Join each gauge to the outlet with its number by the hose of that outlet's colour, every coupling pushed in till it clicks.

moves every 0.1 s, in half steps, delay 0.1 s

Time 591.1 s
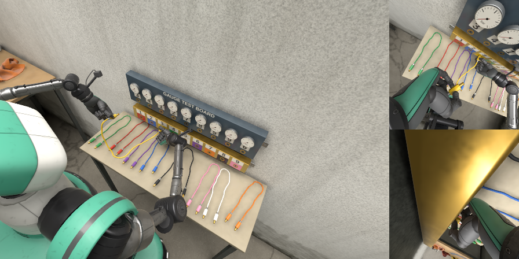C551 R467717426432499573504600505003t517537604i518564608m506545562r490544555l478542551e494685304 L420673402571552453518421441002t521464606i518440607m506454563r490457555l478458550e312637377

Rt500499500i500501499 L512490543503444516500
Rt499493501i499505500m500499502r500499502l500499501 L512496547501442518500
R500500496t499489503i499506500m500499507r500499504l500499503 L514504549499444518500t501483491i503517490e547502536
R498500480t500491503i499503501m500499508r500498507l501498506 L518522551499452514500
R495498460t500496501i500499500m500499507r500499504l500499504 L520540549499464510500
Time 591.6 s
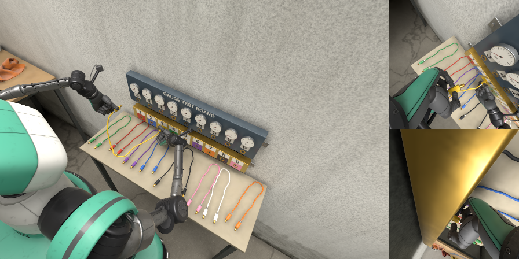C551 R467717425431499573504600505014t516528606i517570607m506544567r490542558l478541553e495685303 L424673414577563487552427456002t519464606i518440607m506454563r490457555l478458550e321638384

R491494437500498498500m500500505r500497504l500500502 L517552539499478508500t503480488i505519487
R488486423500494496500r500498504l500500502 L515550531500486504500t503477485i505522485
R482476407499490492500i500499500r500499503 L512542521500492502500t504474482i506524482
R474464400497484488500t501500500m500500501 L507534515t504472479i507526479
R468450400497478482500r500501501l501500502 L503518508
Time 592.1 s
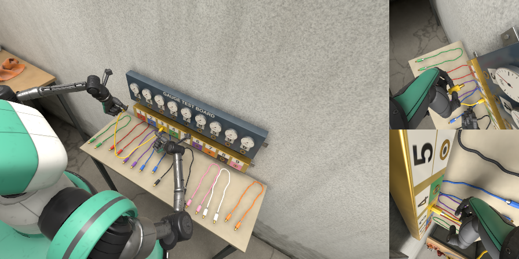C551 R463714406428503570509600504015t517526606i517568607m506544573r490540565l478540558e502687285 L428685423575566498562429466001t519463605i518440607m506454563r490457555l478458550e328642387

R465436411498472476500e549470460 Lt503476484i506524483m500500499r500499499
R462424427500466472500 Lt503481488i505521486m500499497r500499498l500499499
R463416441502464470500l500499501 L500500500t502484491i504518489
R466410459503462468500 Lt501487493i503515491m500500499r499500500l501500500
R471412470503462468500 Lm500501502
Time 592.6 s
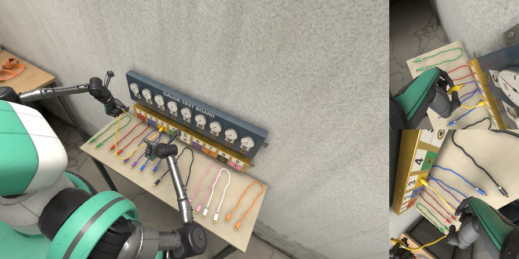C551 R453695385415525547533594509014t517526606i517568607m506543574r490540566l478539560e512679282 L428687424575566498562429465002t519464606i519440607m506454560r490456554l477457549e328643387

R478418482506464469500
R483426489508468473500
R488436495508474477500
R490446499506478481500
R494458500505484486500
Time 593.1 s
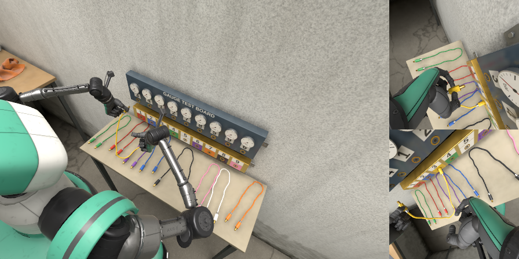C551 R448678381414543527549584524014t517526606i517568607m506543574r490540566l478539560e515671294 L428687424575566498562429465002t518464606i520440607m506455562r489456555l478457550e328643387

R496470502505488490500 Lt502485492r500500501l500501501
R498482502
hold
hold
hold
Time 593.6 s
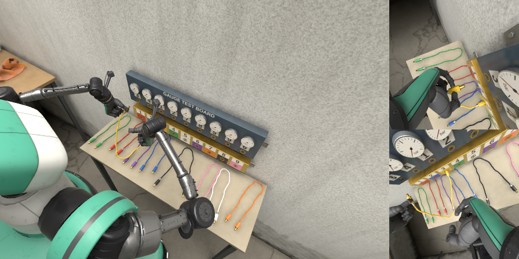C551 R448674381415547523552581529014t517526606i517568607m506543574r490540566l478539560e515669297 L428687424575566498562429465002t518464606i520440607m506455562r489456556l477458551e328643387

R500500500500498500500
hold
R500500500500500500500 L507498507498498502500
L516498523494496504500
L525500534490494505500
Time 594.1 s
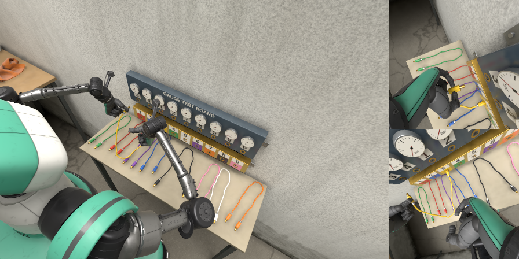C551 R448674381414547522552581529014t517526606i517568607m506543574r490540566l478539560e515669297 L429687426574567498563430467002t518464606i520440607m506455562r489456556l477458551e331643389

L525500536491492507500e546496520
L523500532491492507500
L521500530491492507500t503485492l501500500
R500498498 L518500525492494505500
L514498521
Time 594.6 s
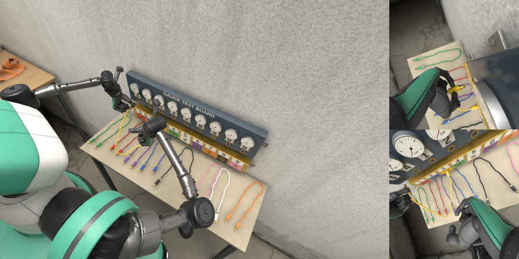C551 R448674382414547523551581529014t517526606i517568607m506543574r490540566l478539560e515669297 L435687433571571497568431477002t518464606i520440607m506455562r489456556l478458551e343643393

L507500515
L505500512
L505500508
L502498506
L502498506
